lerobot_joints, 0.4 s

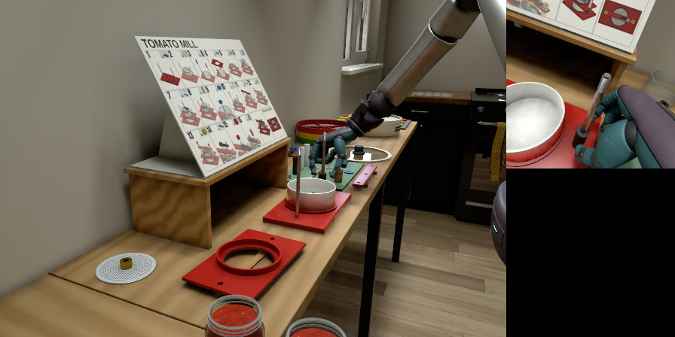R joints 48 44 10 94 60 41 -82, 541 -220 73, 3 39 -92, 100 1 4, 22, tips 15 21 124, 15 73 126, 7 44 74, -10 40 65, -22 39 59. Torso joints 707. Base. Camera 229 794 395, 44 -85 -29, -89 -46 0
{"j1.pos": 48.2, "j2.pos": 44.4, "j3.pos": 9.7, "j4.pos": 93.8, "j5.pos": 59.6, "j6.pos": 40.7, "j7.pos": -82.0, "grip.pos": 23, "thumb_x.pos": 15.4, "thumb_y.pos": 21.0, "thumb_z.pos": 124.0, "index_x.pos": 15.3, "index_y.pos": 72.8, "index_z.pos": 125.6, "middle_x.pos": 6.7, "middle_y.pos": 43.6, "middle_z.pos": 73.8, "ring_x.pos": -9.8, "ring_y.pos": 40.4, "ring_z.pos": 65.4, "little_x.pos": -21.7, "little_y.pos": 38.6, "little_z.pos": 59.1, "t1.pos": 707.0, "forward.pos": 0.0, "left.pos": 0.0, "turn_left.pos": 0.0}

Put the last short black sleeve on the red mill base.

{"j1.pos": 45.2, "j2.pos": 45.4, "j3.pos": 4.4, "j4.pos": 80.9, "j5.pos": 51.6, "j6.pos": 45.4, "j7.pos": -72.2, "grip.pos": 23, "thumb_x.pos": 15.8, "thumb_y.pos": 21.0, "thumb_z.pos": 124.2, "index_x.pos": 14.9, "index_y.pos": 73.4, "index_z.pos": 125.1, "middle_x.pos": 6.7, "middle_y.pos": 43.7, "middle_z.pos": 73.1, "ring_x.pos": -9.8, "ring_y.pos": 40.4, "ring_z.pos": 66.4, "little_x.pos": -21.4, "little_y.pos": 38.5, "little_z.pos": 59.0, "t1.pos": 707.0, "forward.pos": 0.0, "left.pos": -0.2, "turn_left.pos": 0.0}
